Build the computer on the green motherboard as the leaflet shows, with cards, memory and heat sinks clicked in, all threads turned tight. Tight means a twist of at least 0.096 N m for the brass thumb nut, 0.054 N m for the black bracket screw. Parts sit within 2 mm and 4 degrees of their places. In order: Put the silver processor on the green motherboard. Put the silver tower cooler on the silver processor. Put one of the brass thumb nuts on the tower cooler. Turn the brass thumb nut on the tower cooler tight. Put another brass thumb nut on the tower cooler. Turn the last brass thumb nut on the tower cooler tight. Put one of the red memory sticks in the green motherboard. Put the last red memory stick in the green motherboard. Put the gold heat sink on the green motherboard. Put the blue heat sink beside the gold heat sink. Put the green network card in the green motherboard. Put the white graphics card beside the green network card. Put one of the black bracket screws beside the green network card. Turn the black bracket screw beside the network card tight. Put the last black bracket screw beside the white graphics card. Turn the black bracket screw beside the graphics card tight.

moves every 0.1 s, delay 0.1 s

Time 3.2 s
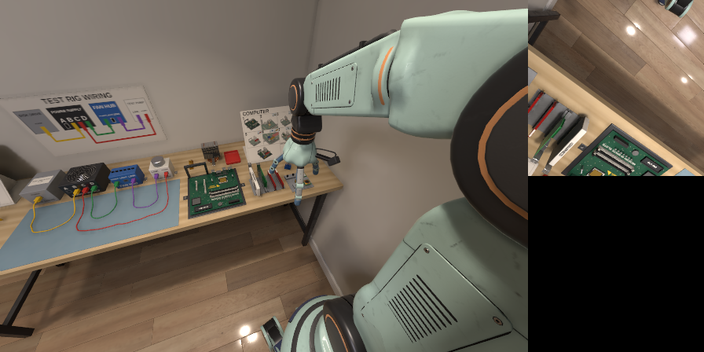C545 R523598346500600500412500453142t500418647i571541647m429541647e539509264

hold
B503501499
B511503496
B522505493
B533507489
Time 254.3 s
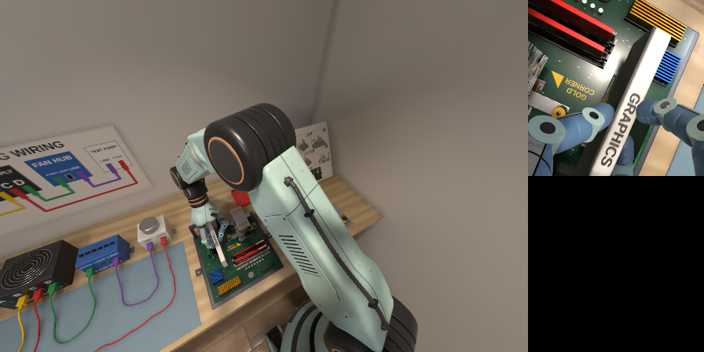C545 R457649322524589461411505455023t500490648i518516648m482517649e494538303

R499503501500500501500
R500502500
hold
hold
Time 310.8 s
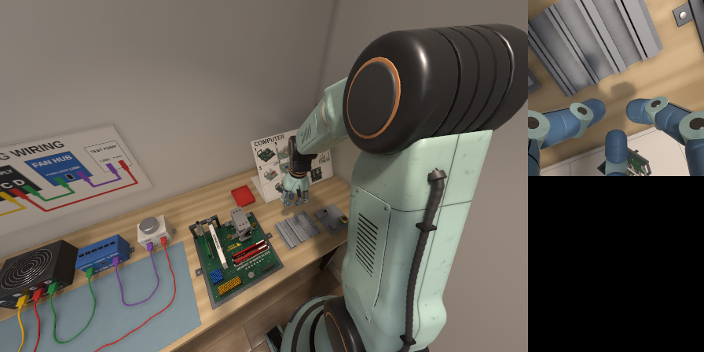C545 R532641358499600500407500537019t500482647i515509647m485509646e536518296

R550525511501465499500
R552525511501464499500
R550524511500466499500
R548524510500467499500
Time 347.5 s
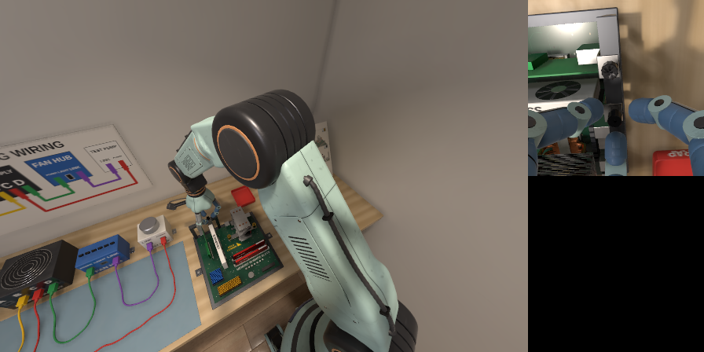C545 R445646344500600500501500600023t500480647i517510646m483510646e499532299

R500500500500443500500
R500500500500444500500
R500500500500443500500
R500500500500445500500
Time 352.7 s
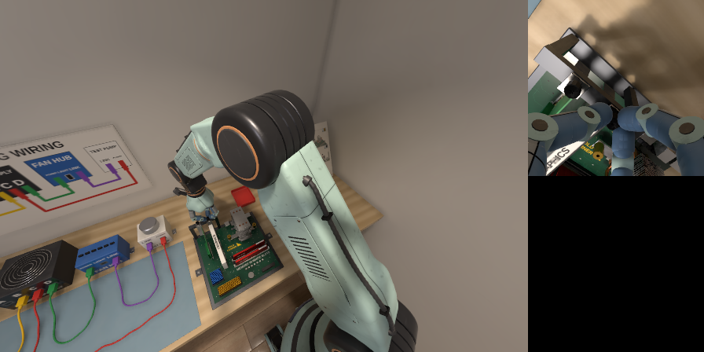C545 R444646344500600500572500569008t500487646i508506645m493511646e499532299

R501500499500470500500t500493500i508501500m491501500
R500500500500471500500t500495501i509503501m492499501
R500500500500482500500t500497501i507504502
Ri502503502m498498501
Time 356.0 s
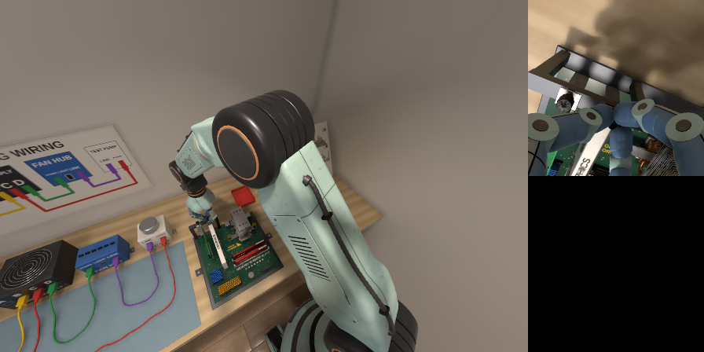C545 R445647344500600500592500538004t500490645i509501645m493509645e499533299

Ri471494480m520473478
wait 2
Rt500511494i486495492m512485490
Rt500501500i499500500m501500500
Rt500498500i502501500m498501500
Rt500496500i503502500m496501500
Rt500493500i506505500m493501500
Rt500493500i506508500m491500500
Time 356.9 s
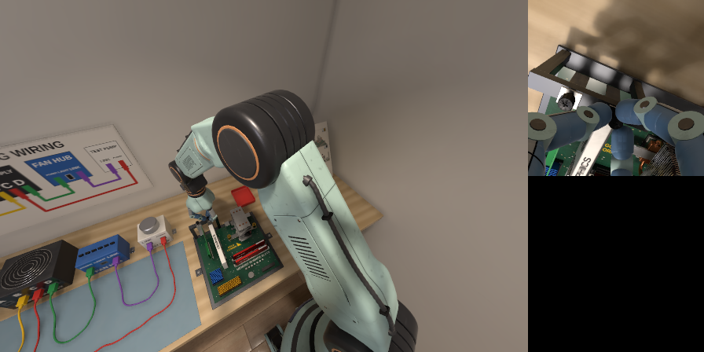C545 R445647344500600500592500538010t500487646i512502646m491511646e499532299

Rt500496501m494500501
Ri502504501m497499501
hold
hold
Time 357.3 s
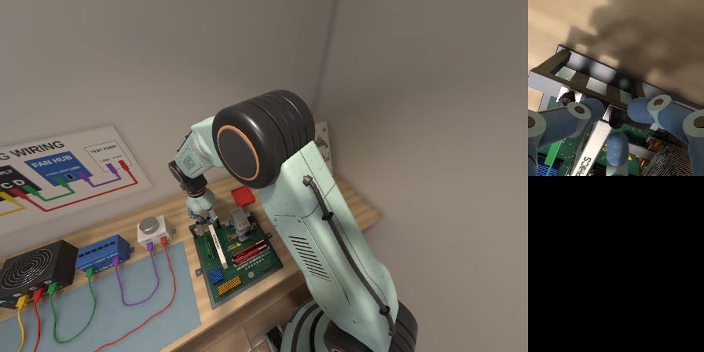C545 R445647344500600500592500538024t500481647i517510647m483510647e499532299

hold
R500499500
R500499500500496500500
R500499500501478500500
R500499500500458500500
R500499500500448500500
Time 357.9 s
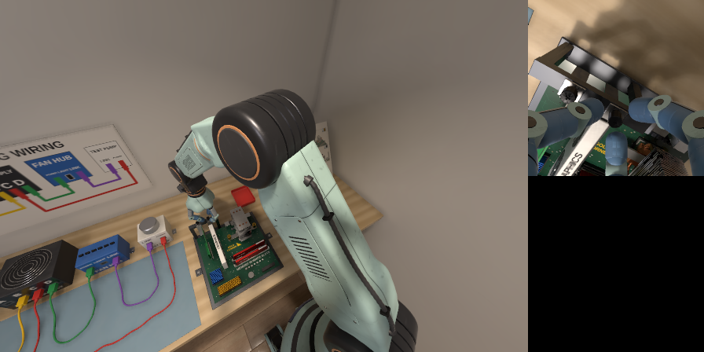C545 R445646344500600500581500558023t500481647i517510647m483510647e499532299

R500500501500450500500
R500500500500468500500
hold
R500500500
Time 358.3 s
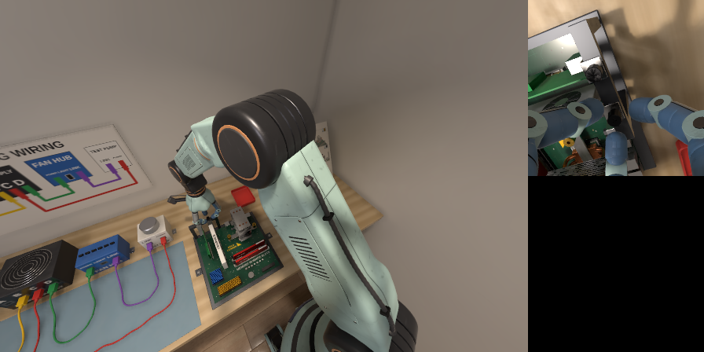C545 R445646344500600500536500593023t500481647i517510647m483510647e499532299

hold
Rt500505500i495497500m504497500
R500501500
R500502500t500505500i495497500m505497500
Rt500505500i495497500m505497500
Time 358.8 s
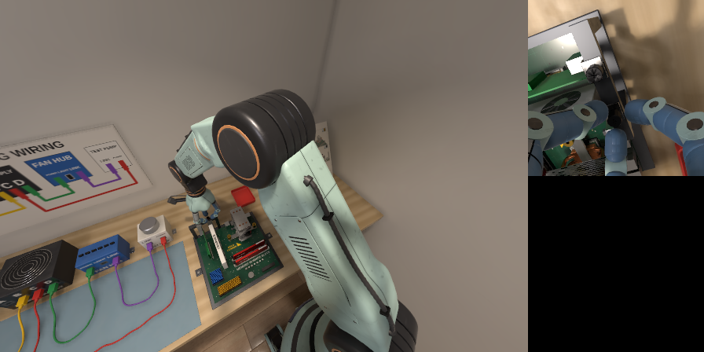C545 R445646344500600500536500593015t500485647i514508647m486508647e499532299

Rt500505500i495497500m505497500
Rt500503498i496498497m504498497
Rt500512492i485492489m515491489
Rt500521486i476486480m525485480
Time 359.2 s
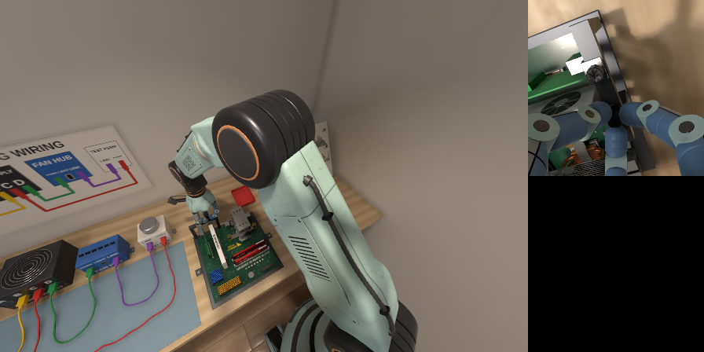C545 R445647344500600500537500593008t500487647i510506646m489506647e499532299

R500500500500501500500t500521487i476486481m525485480
R500499500500506500500t500517491i481489487m520488486
R500499500500512500500
R500499500500514500500m519487486
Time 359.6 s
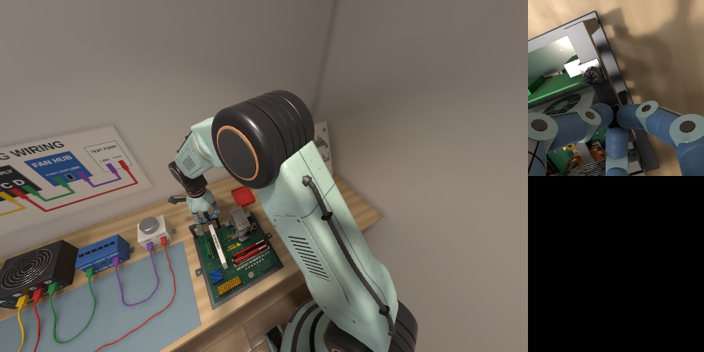C545 R445647344500600500542500591006t500489646i509505645m491506645e498533299

R500499500500515500500
R500499500500515500500
R500499500500515500500
R500499500500515500500t500516490i480491487m518484486
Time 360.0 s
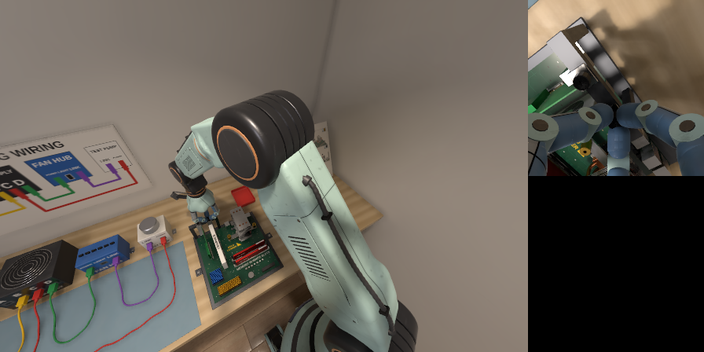C545 R445647344500600500561500579006t500489646i509504645m492508645e498533300

R500499500500515500500
R500499500501515500500
R500499501501515500500m516483486
R499499501500515500500t500519489i476492484m518481484
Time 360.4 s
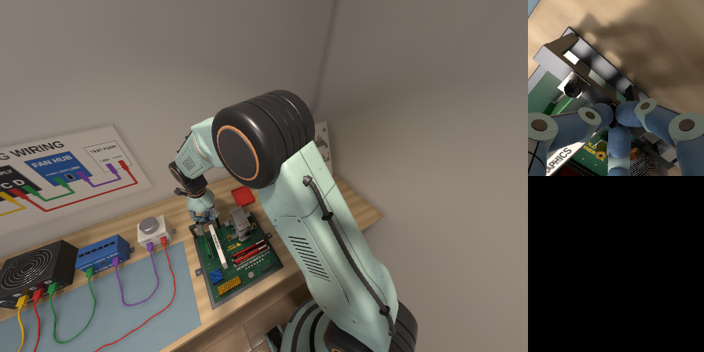C545 R445647344500600500578500563006t500489645i510503645m492508645e499532299

R500499500500514500500t500517491i478494487m515482486
R500499500500514500500i480495487m516481485
R500499499500514500500i480496488
R500499499500509500500
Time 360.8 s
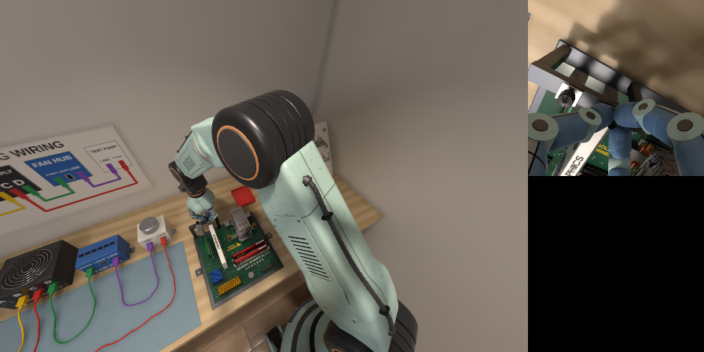C545 R445647344500600500590500543005t500489646i509502645m492509645e499532299

R500499500500503500500t500519488i476495485m518477482
Rt500521486i473494482m520475479
Rt500523484i471493479m522473475
hold
Ri471494480
Ri471495480m522472476
hold
R501498499
R501497499t501523485i471496480m521471475
hold
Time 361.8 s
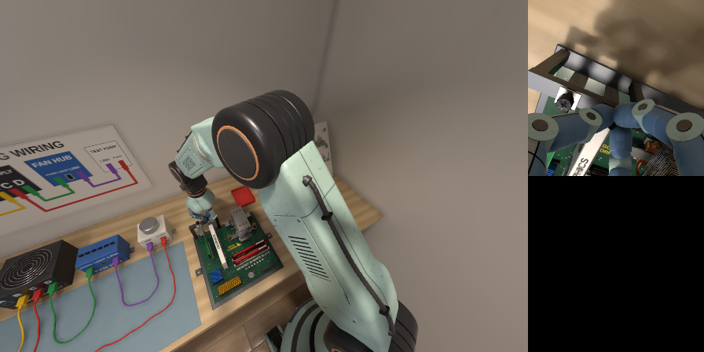C545 R445647344500600500591500541004t500490645i508501644m493509645e499532299

hold
Rt500512493i485496491m512483489
Rt500500499i500499500m501500500
Rt500498500i502501500m498501500
R500498499t500497500i503503500m496502500
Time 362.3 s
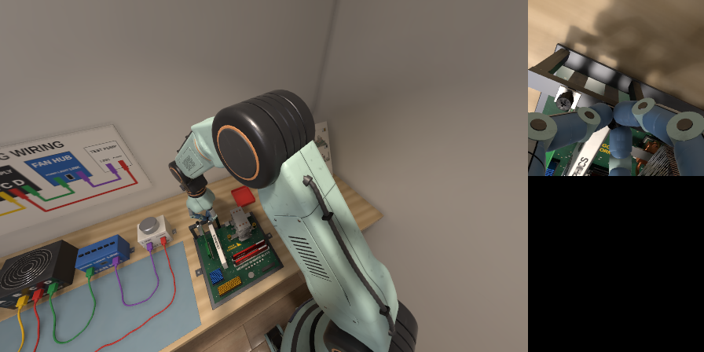C545 R445647344500600500591500541008t500487646i510501645m492510646e499532299

Rt500494500i505506500m494502500
Rt500494501i506507501m493501501
Ri505506501m494500501
hold
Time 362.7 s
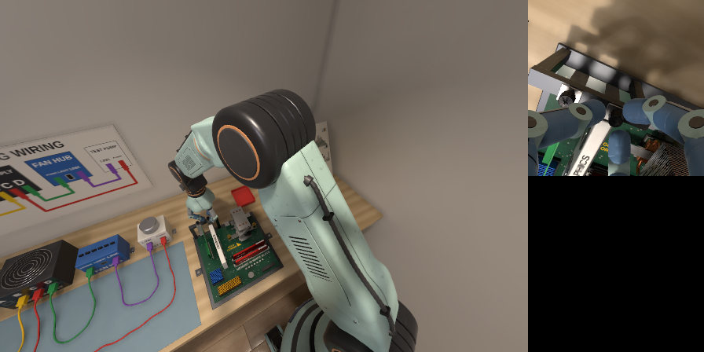C545 R445646344500600500591500540020t500481646i516507646m485511646e499532299

Rm498499500
hold
Ri500500501
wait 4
R500501500
hold
hold
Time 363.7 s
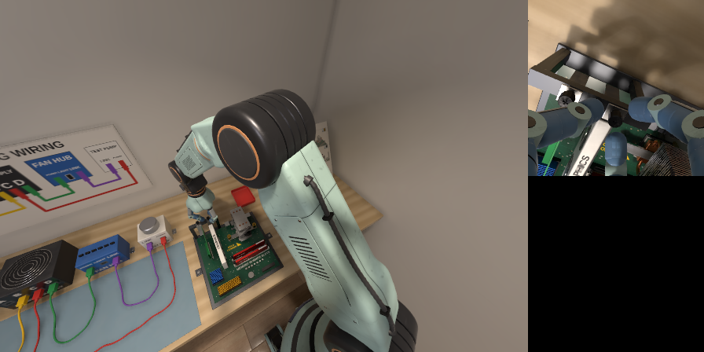C545 R445646344500600500591500540024t500480647i518510647m483510646e499532299

hold
R500497500t500488500i510506500m490506500
R500494500t500480500i517510500m483510500
R501487499500497500500
R503481498500493500500t500489500
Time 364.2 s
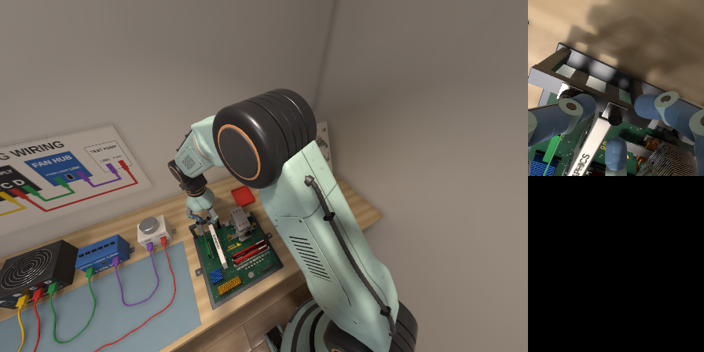C545 R445645344500600500591500541049t500468646i529516647m472516646e500531298

R507478493500483500500t500494500m496502500
R512477489500471500500t500498500
R518478485500460500500
R521482483500454500500
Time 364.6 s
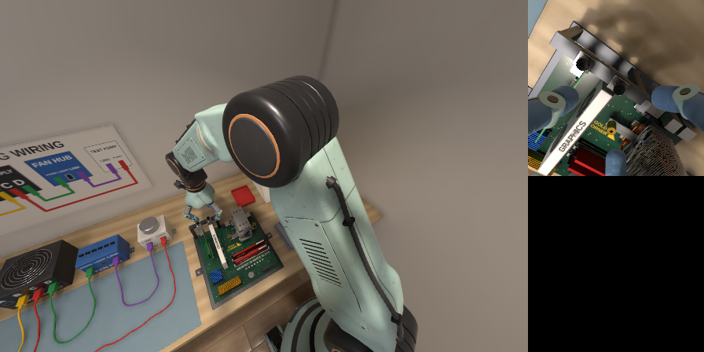C545 R448636341500600500578500563063t500459646i534519647m466520646e505526294

R522483481499449499500t500501500
R522483481499448499500
R522483481500448500500
R523483481500448500500
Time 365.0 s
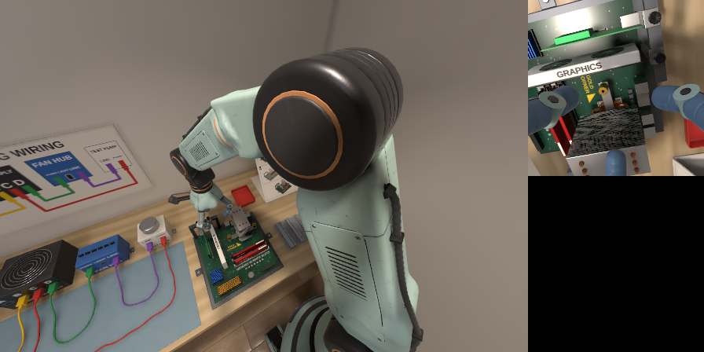C545 R457629333500600500517500599063t500460646i535520647m466520646e514519287

R523483481499449499500
R522483482499449499500
R521483482500450499500
R522483481500449499500
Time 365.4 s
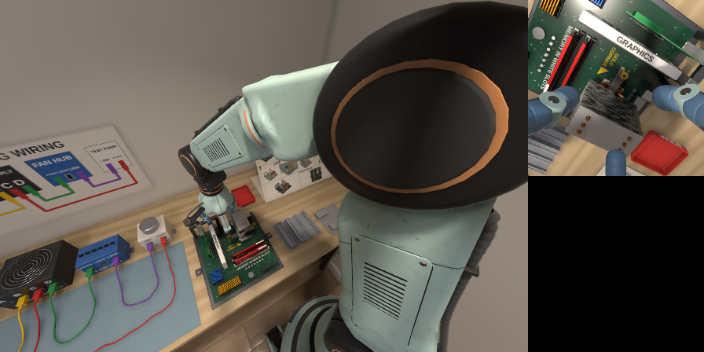C545 R467621325500600500443500582063t500460646i535520647m466520646e525513278

R522483481499448499500
R522483482499449500500
R521484483500452500500
R518486485500458499500
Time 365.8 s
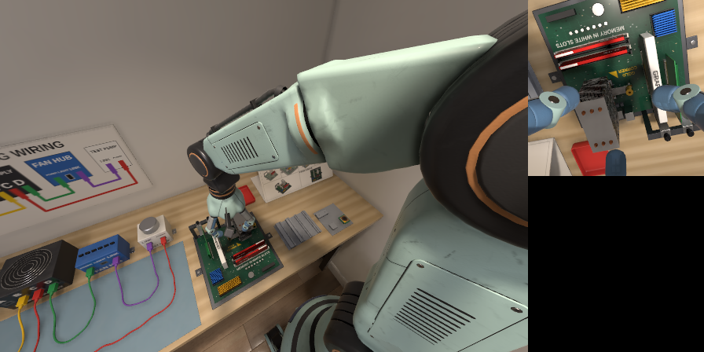C545 R476614316500600500402500519063t500460646i535520647m466520646e536510268

R513490488500468499500
R508494493499480499500
R504497497499490499500
hold
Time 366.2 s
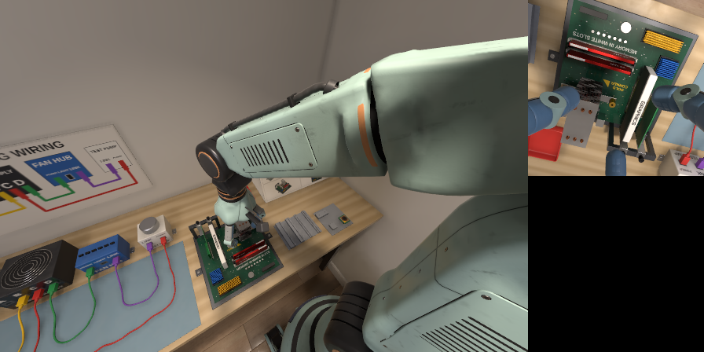C545 R482609311500600500404500471063t500460646i535520647m466520646e544509262

R499500500500500500500
hold
R500500500
hold
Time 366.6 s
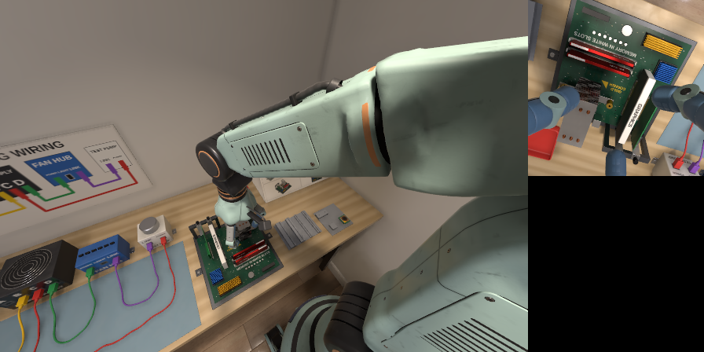C545 R483609311500600500405500469063t500460646i535520647m466520646e544509262

hold
hold
hold
hold
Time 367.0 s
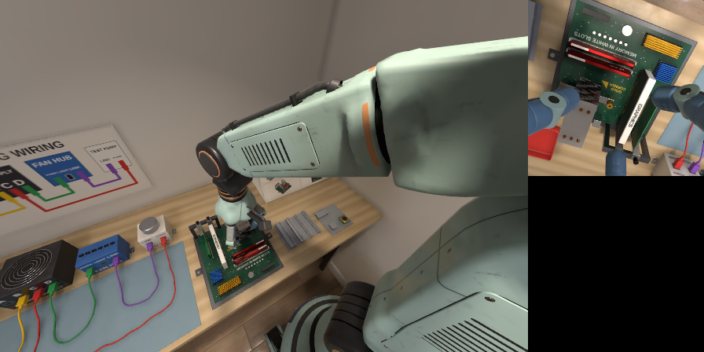C545 R483609311500600500405500469063t500460646i535520647m466520646e544509262

hold
hold
hold
hold
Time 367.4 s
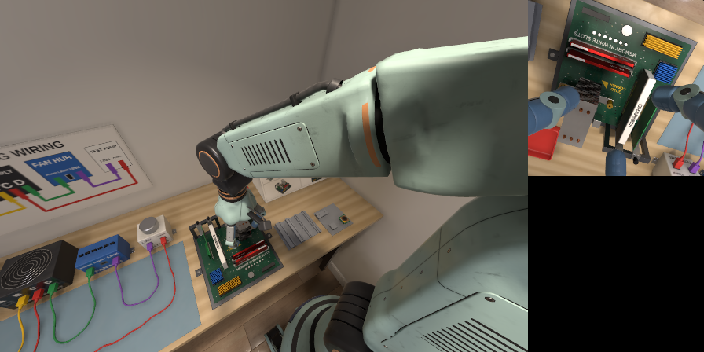C545 R483609311500600500405500469063t500460646i535520647m466520646e544509262

done
